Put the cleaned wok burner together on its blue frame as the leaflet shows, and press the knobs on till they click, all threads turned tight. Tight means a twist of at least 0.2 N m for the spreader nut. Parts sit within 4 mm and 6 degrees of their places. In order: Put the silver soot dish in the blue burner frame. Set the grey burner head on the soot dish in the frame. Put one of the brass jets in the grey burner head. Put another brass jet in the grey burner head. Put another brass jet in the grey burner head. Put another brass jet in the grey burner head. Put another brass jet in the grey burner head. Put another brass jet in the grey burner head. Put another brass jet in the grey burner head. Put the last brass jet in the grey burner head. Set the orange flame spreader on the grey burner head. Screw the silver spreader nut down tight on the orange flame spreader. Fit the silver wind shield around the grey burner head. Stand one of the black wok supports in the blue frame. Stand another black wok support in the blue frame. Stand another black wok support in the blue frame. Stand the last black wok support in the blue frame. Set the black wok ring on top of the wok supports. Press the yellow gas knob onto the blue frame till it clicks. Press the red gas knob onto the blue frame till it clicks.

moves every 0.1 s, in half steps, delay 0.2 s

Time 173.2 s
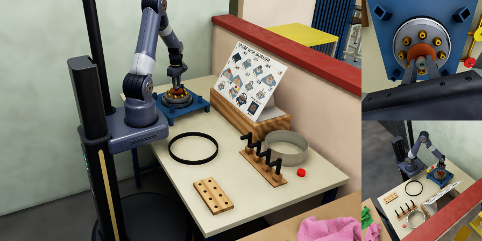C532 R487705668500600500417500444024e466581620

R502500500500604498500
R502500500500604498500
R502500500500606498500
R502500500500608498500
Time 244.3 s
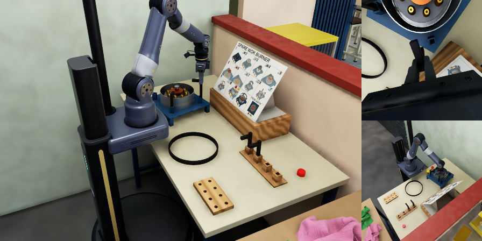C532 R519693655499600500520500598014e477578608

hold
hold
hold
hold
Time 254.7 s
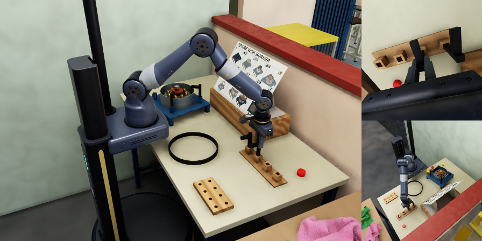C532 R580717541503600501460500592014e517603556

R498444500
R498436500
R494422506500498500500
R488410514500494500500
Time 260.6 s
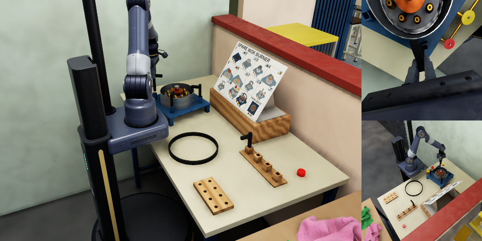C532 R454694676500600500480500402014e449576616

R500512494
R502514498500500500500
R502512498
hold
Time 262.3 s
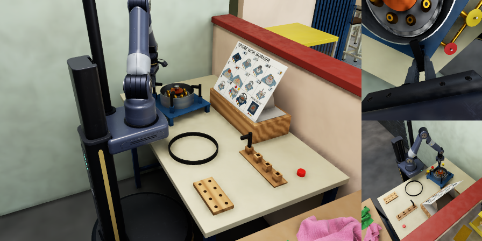C532 R453705674501600500480500402014e450580623

hold
hold
hold
R500480498
R500458498
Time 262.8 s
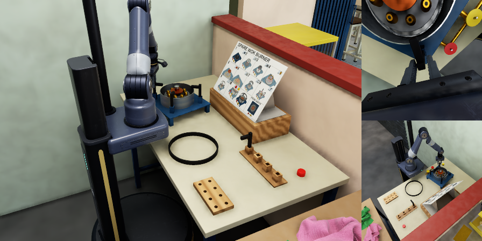C532 R453705674501600500480500402026e449580623

R502442498
R506440494500504500500
R524446474500516500500
R546456454500528500500
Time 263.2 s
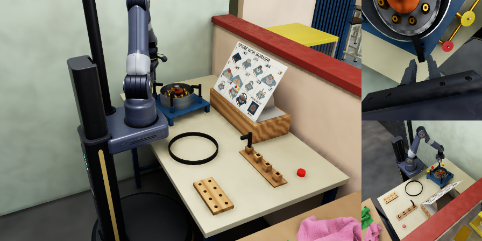C532 R454695674501600500479500402026e449576615

R558472442500534500500
R558488440500536500500
R558498440500536500500
R560504438500536500500
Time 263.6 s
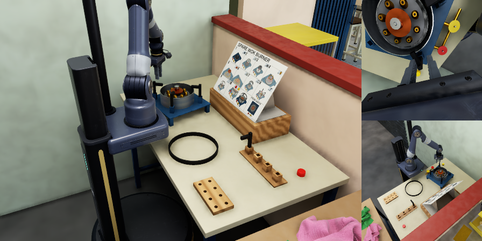C532 R465688663501600500457501410026e452571604

R560506438500536500500
R560506438498536500500
R560506438498536498500
R560506438500536498503
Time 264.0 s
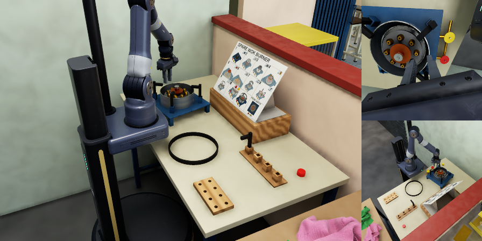C532 R478690650500600500434500425026e456570597

R560506438500538500500
R562506438500538500500
R560508438498536498500
R560508440498536498500
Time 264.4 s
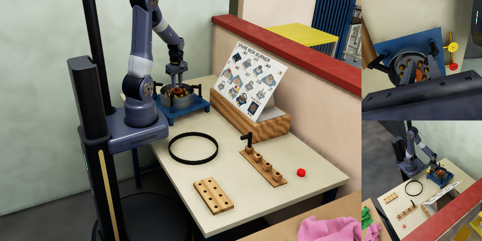C532 R491691637500600500415500447029e459569593

R560506440500536500500
R560506438500536500500
R560508440498536498500
R560508440498536498500
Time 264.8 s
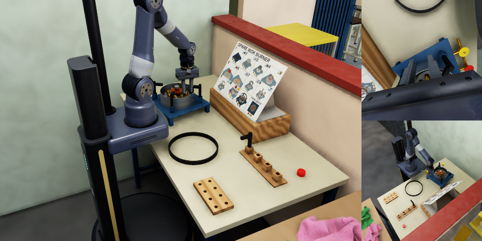C532 R504693624500600500404500472029e464569590

R560508440500538500500
R560506440500536500500
R562506440498536498500
R560508438498538498500
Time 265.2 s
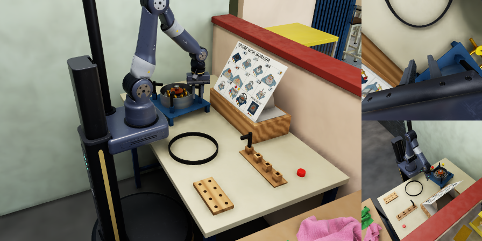C532 R518694611500600500400500499029e471571587

R560508440500536498500
R560508440500536500500
R560506440498536500500
R560508440498538500503
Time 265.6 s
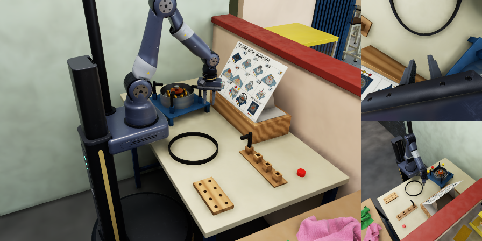C532 R532696597500600500405499530029e479573584

R560508440500538498500
R560508440500536498500
R558506440498536500500
R558506440498536500500
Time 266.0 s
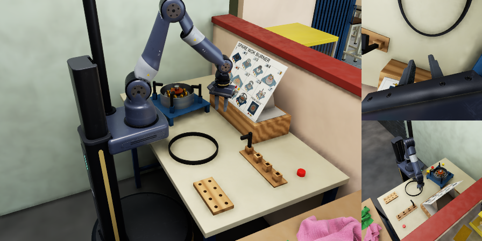C532 R546698584500600500417500556032e489577579

R558508440500536498500
R560508440500536498500
R558508442498536500500
R556510442498536500500
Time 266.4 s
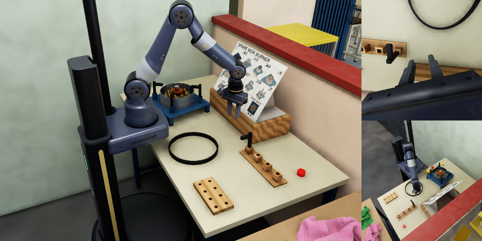C532 R558700572500600500433500574032e498582573

R554512444500534498500
R550514450500532498500
R536516462500524500500
R522516476500514500500
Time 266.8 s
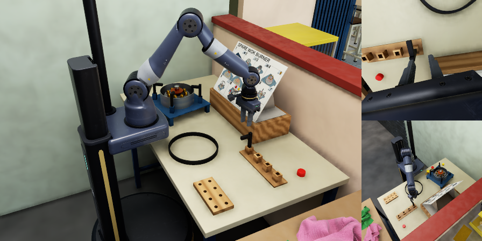C532 R570702561500600500454500589032e506589568

R510508490500506498500
R502502496498502498500
hold
hold
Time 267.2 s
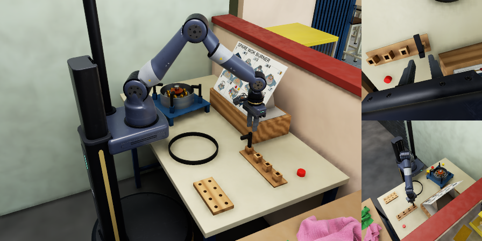C532 R573704557500600500460500592032e509592566

hold
hold
R498498502
R496498502
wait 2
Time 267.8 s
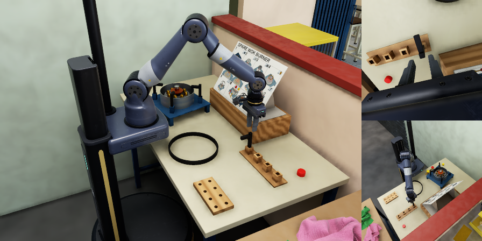C532 R573705558500600500460500592032e509592566

hold
R498516500502500496500
R496534498502502494500
R496542498502502496500
R498542500
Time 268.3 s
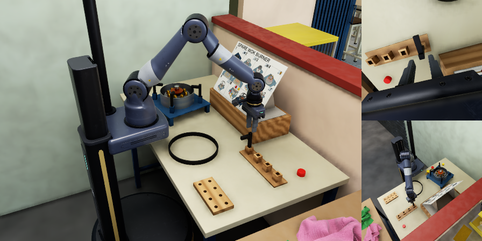C532 R572709557502600501461500592032e510593565

R498538502
R498532502
R500518500
hold
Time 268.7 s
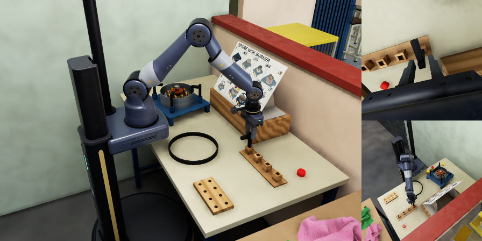C532 R572717558503600501461500592032e514597565

hold
R498498500500500500468
hold
R498498500
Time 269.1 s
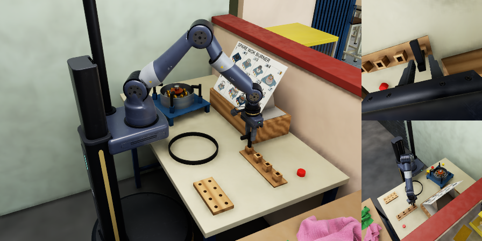C532 R573718557503600501461500592021e514598565

hold
hold
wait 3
R498478500
R498458500
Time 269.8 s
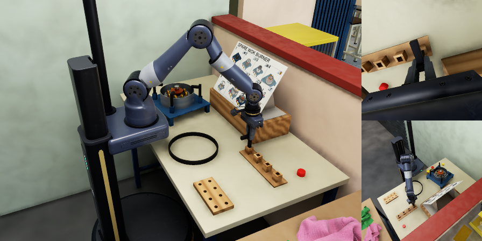C532 R573718557503600501461500592014e514598565

R498444500
R498440506500498500500
R486450534500494500500
R474462568500488500500
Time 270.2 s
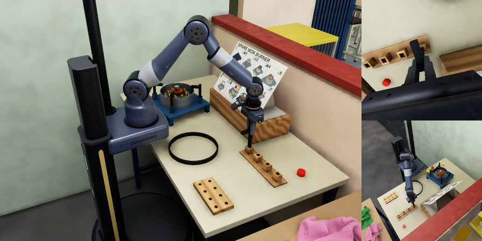C532 R572707558503600501461500592014e509592566

R466474592500484500500
R463482598500482500500
R461488600500480502500
R459488600500482502500
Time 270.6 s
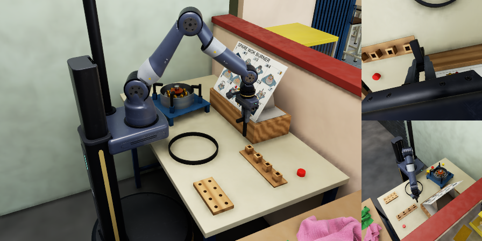C532 R566701576503600501451501587014e503586575

R461488600502482500500
R461488600502482500500
R459490598500482502500
R461490598500482500500
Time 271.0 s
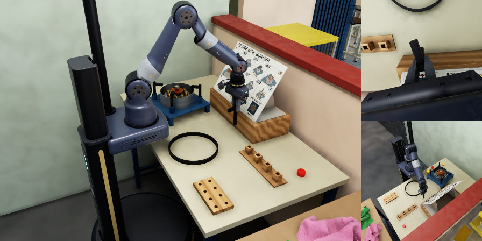C532 R557699598502600501439500579014e497583585

R461490600500482500500
R461490600500482502500
R461490598502482502500
R459490598502480500500
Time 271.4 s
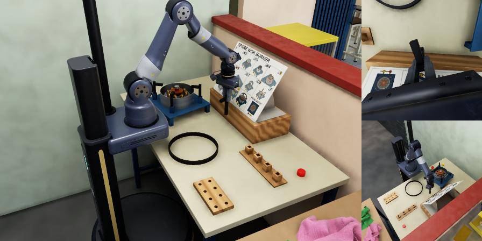C532 R549698620501600501429501570014e492581595

R460488596500480500500
R460488596500482500500
R458490596500482502500
R456490596502482502500
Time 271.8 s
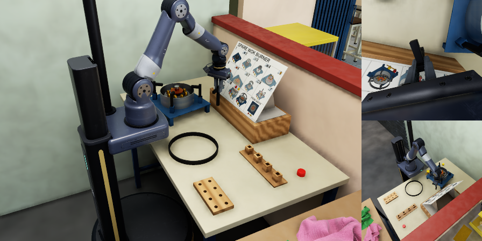C532 R539696644501600501418500558014e488582604

R454490594502482500500
R450488594500482500500
R448488592500482500500
R448490590500482500500
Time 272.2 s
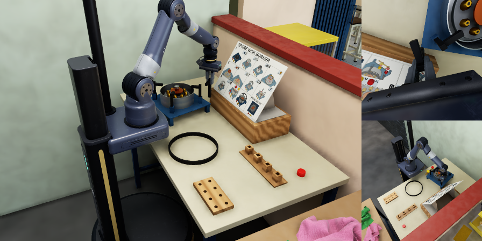C532 R530694662500600501412500547014e484584614

R442490588500482500500
R436490584500482500500
R430488578502482500500
R426490570502482502500
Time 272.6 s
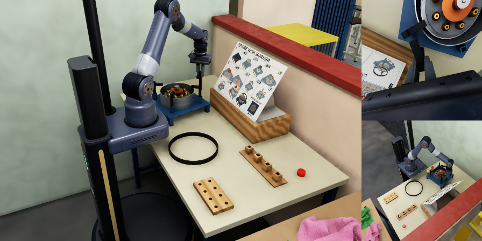C532 R517692682501600500406501535014e478587623

R428494564500484502500
R432498558500486500500
R450504542500490500500
R470508522500492500500
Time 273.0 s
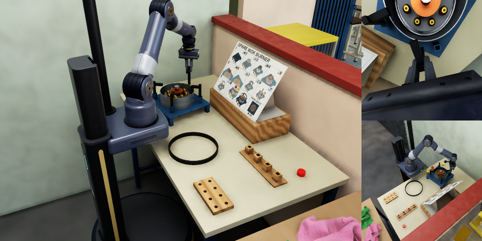C532 R501692697500600500403500523014e472590631

R488506508
hold
hold
hold
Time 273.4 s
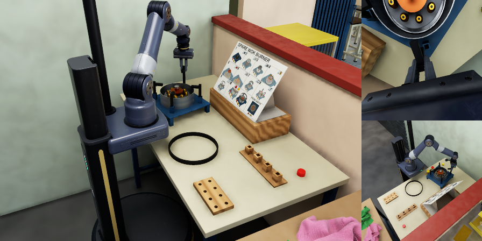C532 R497693700500600500402500520014e470592633

hold
hold
R500498496
hold
R500496496
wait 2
R492498500
R482500502500502502500
R478502502
